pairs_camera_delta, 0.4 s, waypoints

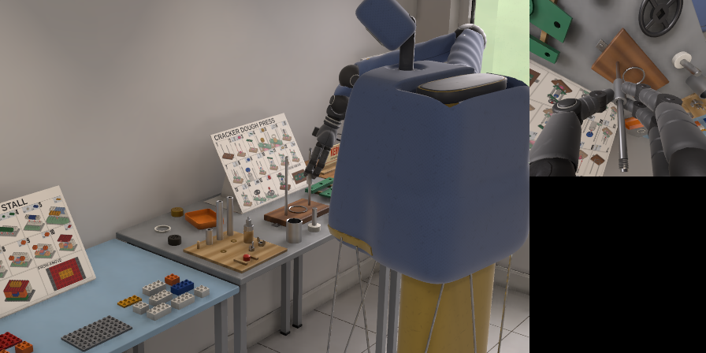R 164 -19 2964, -38 89 25, -1 27 -96, 10, tips 0 -17 176, 15 15 177, -15 16 179. Base. Camera 1815, 0 -95 -32

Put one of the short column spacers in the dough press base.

position x=+0 y=+70 z=+23 rotation rx=-0.1 ry=-0.4 rz=+2.0 grip=-10 thumb thumb_x=+0 thumb_y=+10 thumb_z=-5 index index_x=+0 index_y=-8 index_z=-2 middle middle_x=+0 middle_y=-9 middle_z=-3 | base forward=+0 left=+0 turn_left=+0.0
